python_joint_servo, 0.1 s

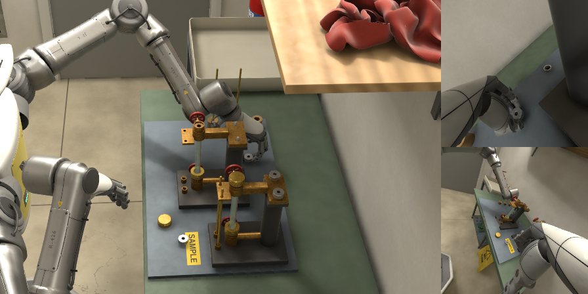R joints 44 89 15 131 -63 93 -153, 313 -260 298, 0 0 -100, 79 61 0, 104, tips 9 -10 133, 25 112 135, 7 113 135, -11 113 131. L joints 101 53 -117 99 60 -34 78, 754 161 31, 0 0 -100, -98 22 0, 21, tips 15 -30 135, 26 -67 136, 7 -67 136, -11 -44 72. Torso joints 627. Base. Camera 385 -1308 1472, 14 72 -68, 99 -14 5
right.servo_j([0.760, 1.554, 0.256, 2.293, -1.100, 1.624, -2.667])
right.gripper.move(0.104)
right.move_thumb(0.009, -0.010, 0.133)
right.move_index(0.025, 0.112, 0.135)
right.move_middle(0.007, 0.113, 0.135)
right.move_ring(-0.011, 0.113, 0.131)
left.servo_j([1.765, 0.917, -2.039, 1.730, 1.046, -0.594, 1.357])
left.gripper.move(0.021)
left.move_thumb(0.015, -0.030, 0.135)
left.move_index(0.026, -0.067, 0.136)
left.move_middle(0.007, -0.067, 0.136)
left.move_ring(-0.011, -0.044, 0.072)
torso.move(0.627)
base.move(0.000, 0.000, 0.000)

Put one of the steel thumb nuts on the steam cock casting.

left.gripper.move(0.007)
left.move_thumb(0.016, -0.034, 0.134)
left.move_index(0.025, -0.066, 0.136)
left.move_middle(0.007, -0.064, 0.135)
left.move_ring(-0.011, -0.044, 0.071)
